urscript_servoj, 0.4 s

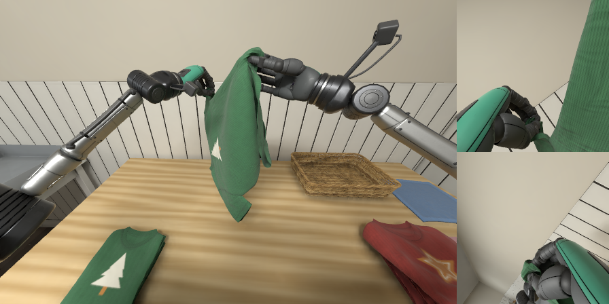R joints 74 57 -48 112 115 -14 71, 511 -52 539, -9 96 26, 100 8 5, 0, tips 14 50 120, 23 53 125, 4 55 125, -12 49 121, -27 51 109. L joints 79 33 -47 88 46 -37 23, 697 64 446, 68 -38 -63, -55 30 -78, 0, tips 17 -47 121, 21 -59 126, 5 -56 124, -12 -52 122, -27 -55 109. Torso joints 257. Base. Head 0 24. Camera 143 0 534, 86 0 -51, 0 -100 0
servoj([1.2998, 0.9919, -0.8390, 1.9622, 2.0158, -0.2394, 1.2442]) # right
rq_move(255) # right
set_thumb([0.014, 0.050, 0.120]) # right
set_index([0.023, 0.053, 0.125]) # right
set_middle([0.004, 0.055, 0.125]) # right
set_ring([-0.012, 0.049, 0.121]) # right
set_little([-0.027, 0.051, 0.109]) # right
servoj([1.3850, 0.5773, -0.8172, 1.5435, 0.7972, -0.6441, 0.3936]) # left
rq_move(255) # left
set_thumb([0.017, -0.047, 0.121]) # left
set_index([0.021, -0.059, 0.126]) # left
set_middle([0.005, -0.056, 0.124]) # left
set_ring([-0.012, -0.052, 0.122]) # left
set_little([-0.027, -0.055, 0.109]) # left
set_torso([0.257])
set_base([0.000, 0.000, 0.0000])
set_head([-0.0009, 0.4210])

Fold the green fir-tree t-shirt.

servoj([1.3546, 1.0317, -0.8345, 1.9595, 2.0358, -0.3298, 1.2930]) # right
set_thumb([0.019, 0.071, 0.108]) # right
set_index([0.020, 0.037, 0.117]) # right
set_middle([0.005, 0.045, 0.120]) # right
servoj([1.3471, 0.5484, -0.8064, 1.5915, 0.6059, -0.7383, 0.5276]) # left
set_thumb([0.020, -0.071, 0.108]) # left
set_index([0.020, -0.038, 0.117]) # left
set_middle([0.005, -0.048, 0.121]) # left
set_ring([-0.012, -0.051, 0.122]) # left
set_little([-0.028, -0.054, 0.109]) # left
set_base([0.000, 0.000, 0.0001])
set_head([0.0004, 0.4234])
